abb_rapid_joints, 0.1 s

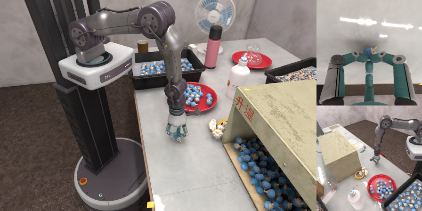R joints -7 68 102 5 76, 438 44 31, 9 1 -100, 35 -94 2, 7, tips 0 -11 111, 8 5 110, -8 5 110. Torso joints 691. Camera 685 -454 646, -44 63 -64, 83 56 -1
MoveAbsJ [-6.6,67.7,101.8,5.2,75.9], vmax, fine, tool0;
g_MoveTo 6.8;
Set_thumb [0.0,-11.1,110.6];
Set_index [8.2,4.7,110.4];
Set_middle [-8.4,4.8,110.0];
Set_torso [690.5];

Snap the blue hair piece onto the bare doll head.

g_MoveTo 0.0;
Set_thumb [0.0,-9.1,109.6];
Set_index [5.2,2.7,108.4];
Set_middle [-5.4,2.9,109.0];
